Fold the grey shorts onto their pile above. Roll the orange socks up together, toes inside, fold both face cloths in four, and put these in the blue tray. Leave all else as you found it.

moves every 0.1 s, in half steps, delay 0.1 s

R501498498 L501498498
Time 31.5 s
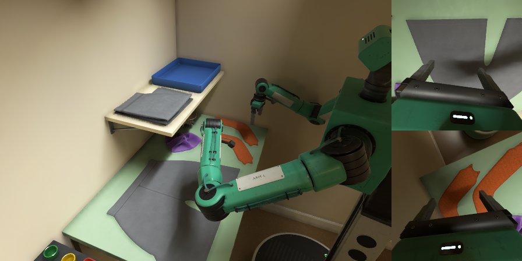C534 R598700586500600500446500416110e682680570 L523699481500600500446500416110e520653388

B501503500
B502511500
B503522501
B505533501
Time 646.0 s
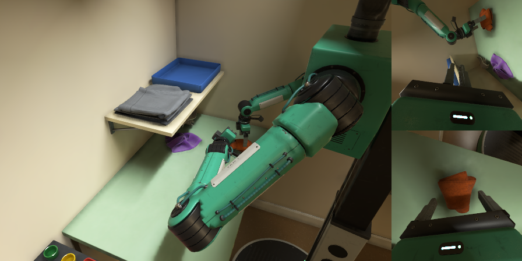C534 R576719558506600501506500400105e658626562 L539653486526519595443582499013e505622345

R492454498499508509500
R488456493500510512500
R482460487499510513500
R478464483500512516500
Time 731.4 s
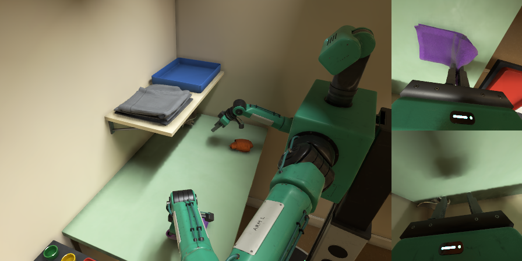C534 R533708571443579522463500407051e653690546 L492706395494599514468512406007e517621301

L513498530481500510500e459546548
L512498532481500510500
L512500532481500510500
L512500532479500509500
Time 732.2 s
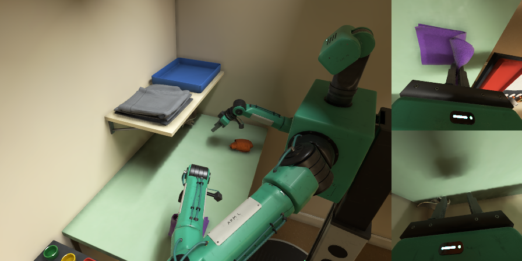C534 R533708571443579522463500407051e653690546 L496706409480597485469480407007e502642323

L510516527480500507500
L509520524480500507500
L509520524480502507500
L510522522480500507500e478522566
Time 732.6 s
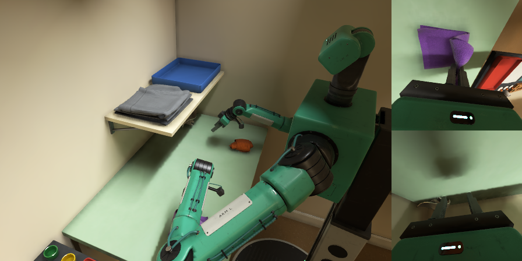C534 R533708571443579522463500407051e653690546 L498710414476593472470465411007e497651337

L510524519480500507500e475510567
L508524518482500508500e475502567
L507526516483500506500e478498561
L506520510486500504500e484496548
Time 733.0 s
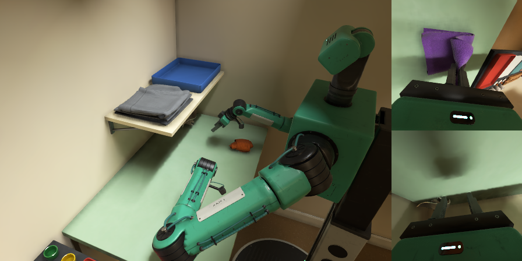C534 R533708571443579522463500407051e653690546 L500715419471587459473452417007e493654351

L503514506492500502500e488496532
hold
hold
hold
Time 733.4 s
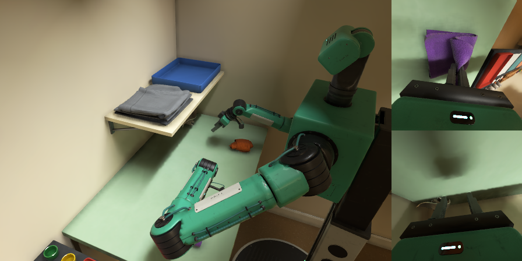C534 R533708571443579522463499407051e653690546 L500718420470584455473447419007e490653358

hold
hold
L502500497
L500500496
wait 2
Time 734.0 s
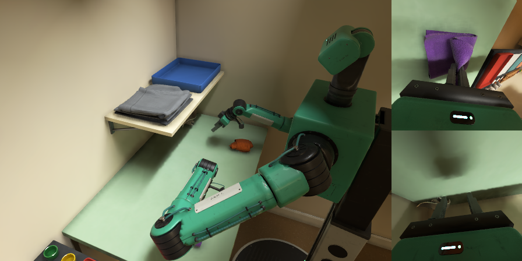C534 R533708571442579522463500407051e653690546 L500718420470584455473447419007e490653357

hold
L503500502495500501500e495498516
L504502505492500502500e492496530
L503506506486500504500
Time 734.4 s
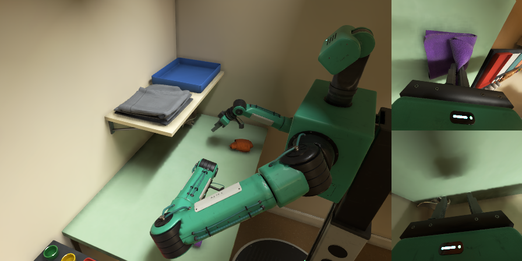C534 R533708571442579522463500407051e653690546 L500719420469583454473446420007e490653358

L505508507484498504500e493504544
L507510508484498504500e489494556
L507508508484498504500e483480562
L507508508482498503500e484478564
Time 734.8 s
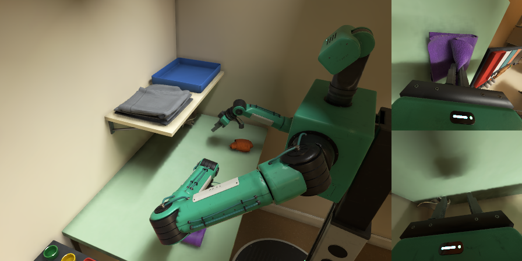C534 R533708571443579522463500407051e653690546 L501721422468577445476437427007e488653368

L505506507482500503500e487478566
L505508507484500504500e491482564
L505508507484498504500e495484562
L503504506486498504500e498490547
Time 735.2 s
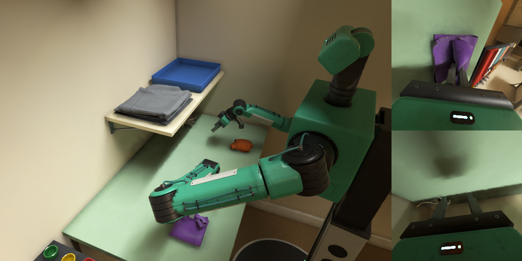C534 R533708571443579522463499407051e653690546 L502723424466568435478427435007e485648381

L502502504492500502500
L503502499496500502500
hold
hold
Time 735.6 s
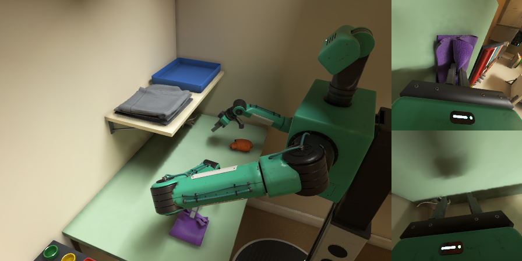C534 R533708571442579522463499407051e653690546 L502724425465564431480424439007e485648387

hold
L501498498498500499519
Le499494506
L501498498500500500500
hold
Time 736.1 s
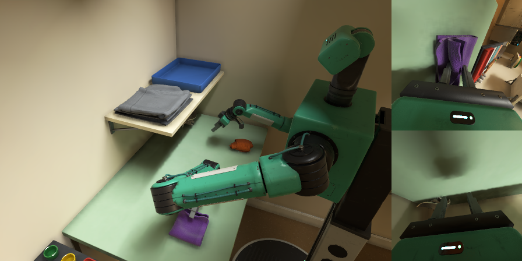C534 R533708571442579522463499407051e653690546 L502724425466564431480423439026e485647388

hold
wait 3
L504498505e498494511
L507496511503500499500e496486519
L508492518505500499500e494476527
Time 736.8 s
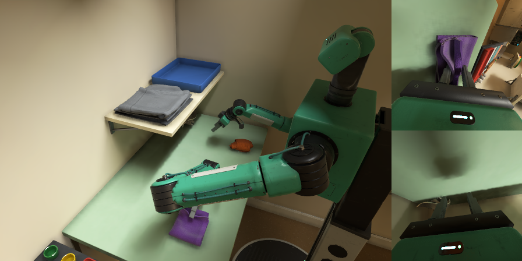C534 R533708571442579522463499407051e653690546 L502723425465564431480423439026e485646389

L510488522505500499500e493468533
L511486525505500499500e494464538
L511484525505500499500e495464536
L512484523511500497500e493458528
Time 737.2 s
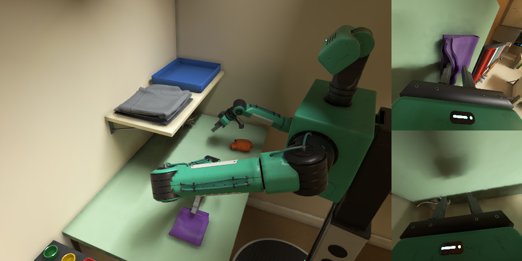C534 R533708571442579522463499407051e653690546 L504722430466567434479426436026e484640395

L512482523514502496500e491454523
L509480521515502497500e493454517
L509480521515502497500e495466509
L510478519515500497500e495476497
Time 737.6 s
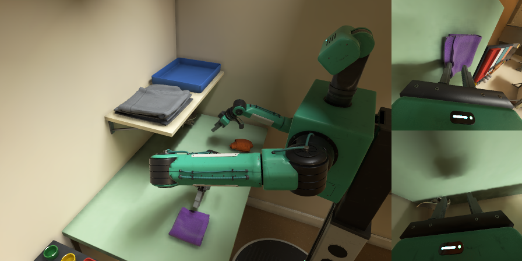C534 R533708571442579522463499407051e653690546 L506718436466573440477432430026e482631400

L509480517514500496500
L506482513511502497500
L505488507508502498500
L503494502
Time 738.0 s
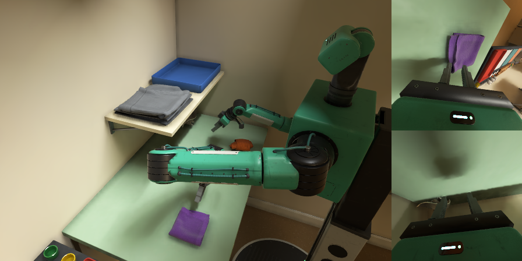C534 R533708571442579522463499407051e653690546 L508714440468579448475440424026e481627399

hold
L501498498
hold
R500498500500500500491
R494502506501500503500
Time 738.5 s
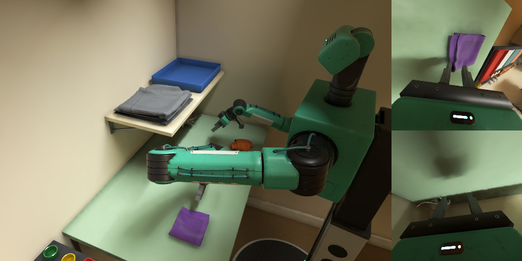C534 R533708571442579522463499407051e653690546 L508713440468580449474441423026e481627399

R486508513
R477516524502500504491
R469520530503500506500
R466522531503500506500
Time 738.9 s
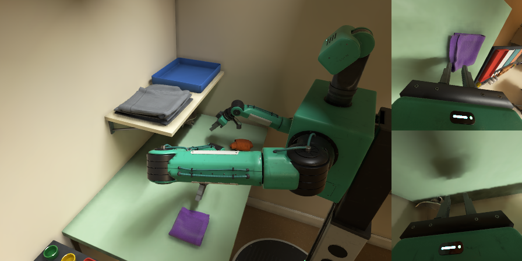C534 R529711575441577523463500407033e651690546 L508713440468580449474441423026e481627399

R465520533503500506500
R465518533503500506500
R465518533501500505500
R463516532503500506500
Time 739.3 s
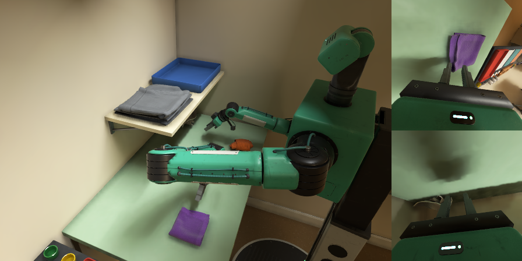C534 R521716583437574524464500407033e645691546 L508713440468580449474441423026e481627399

R463518532503500506500
R461518531503502506500
R461516528503502506500
R461514528501500505500
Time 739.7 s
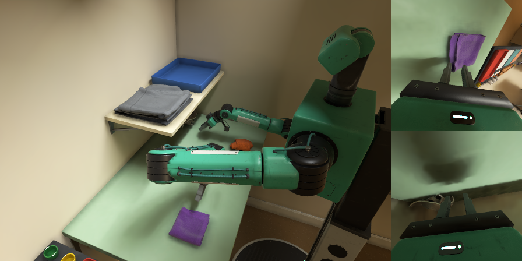C534 R512720590434571526463500407033e638691546 L508713440468580449474441423026e481627399

R460514530502500504500
R458514529
R459514527501500503500
R457512526501500503500
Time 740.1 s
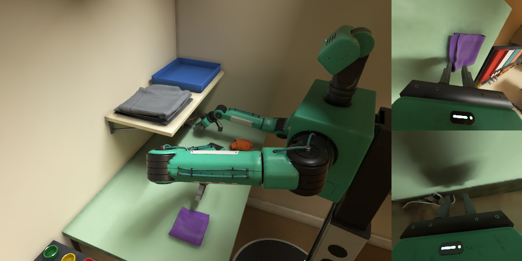C534 R503724597432569527463500407033e628689547 L508713440468580449474441423026e481627399

R457512526501500503500
R457512526501500503500
R460512525
R468508519502500501500
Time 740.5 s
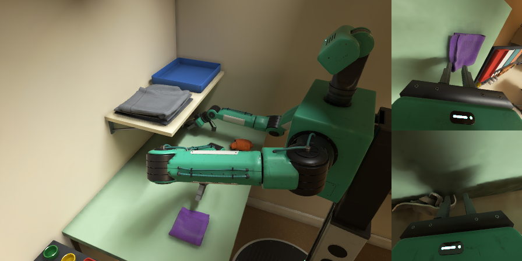C534 R494727603431567527463499407033e617686547 L508713440468580449474441423026e481627399

R478502510
R491500504502502501500
hold
hold
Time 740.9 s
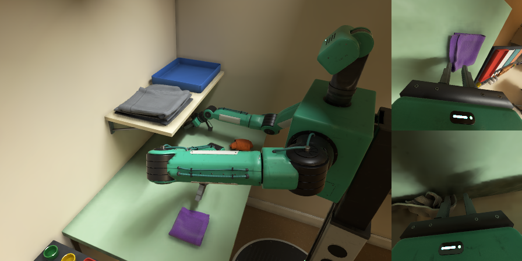C534 R490729605431567527463500407033e611683547 L508713440468580449474441423026e481627399

hold
R498498503
R493500508
R488500509
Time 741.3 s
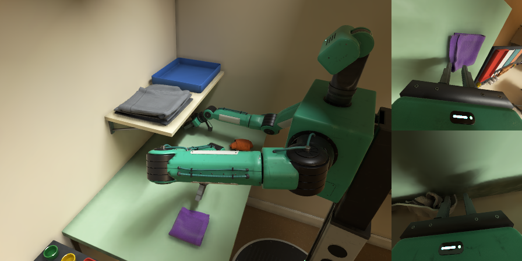C534 R489729606431567528463500407033e610683547 L508713440468580449474441423026e481627399

R484502512
R481500512
R479500509
R477498508
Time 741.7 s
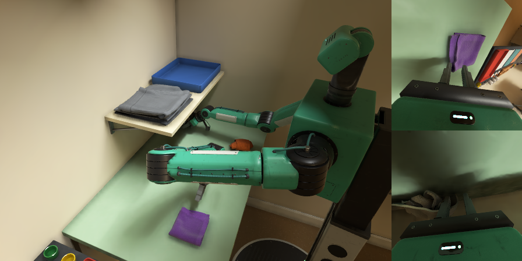C534 R485730609431567528463500407033e605679548 L508713440468580449474441423026e481627399

R478496506
R484496504
R490498501
hold
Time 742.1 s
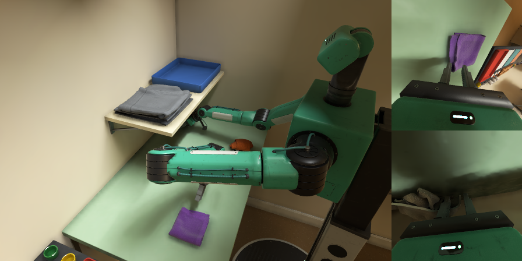C534 R481730610431567527463500407033e598675547 L508713440468580449474441423026e481627399

hold
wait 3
R503496499
hold
hold
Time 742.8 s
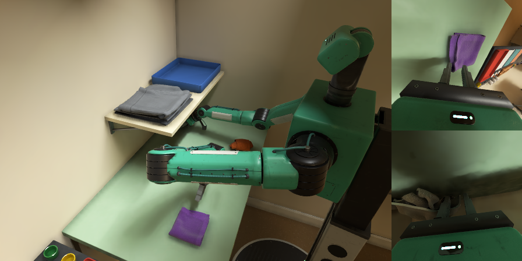C534 R480730610431567528463500407033e597675547 L508713440468580449474441423026e481627399

hold
R502496497500500500493
hold
R502496497500500500493
hold
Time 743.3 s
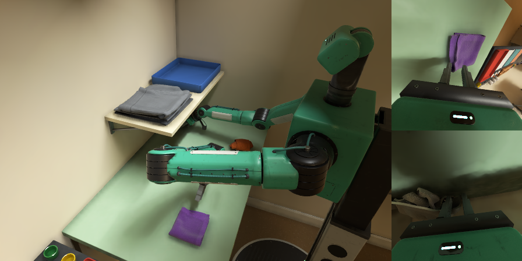C534 R480730610431567527463500407026e597675547 L508713440468580449474441423026e481627399

R504496498500500500493
hold
R501498498500500500496
R501498498
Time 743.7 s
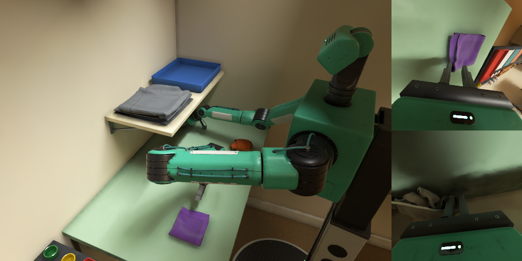C534 R481729610431567527463500407012e597675547 L508713440468580449474441423026e481627399

R502496497499500502497
hold
hold
hold
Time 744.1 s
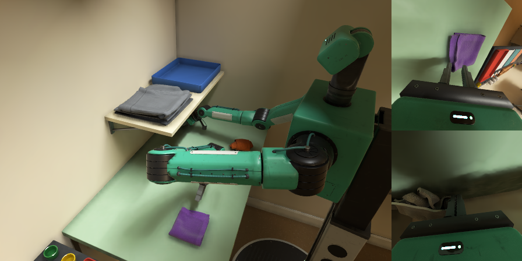C534 R481730610430567527463499407003e597675547 L508713440468580449474441423026e481627399

hold
R501498498500500500504
hold
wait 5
R505492491502500501492 L495492497506504501500
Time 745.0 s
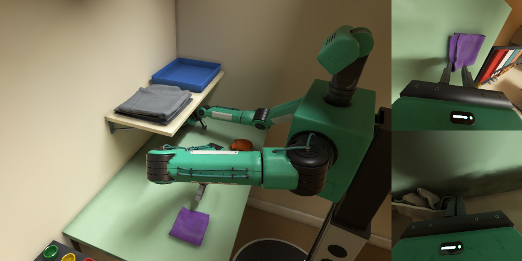C534 R480730610430567527463499407003e597675547 L508713440468580449474441423026e481627399

R510486483 L490484494511510502500
R517480475 L484474491518516501500
R518476469 L480470491522518501500
R520480465 L479472492526520503500
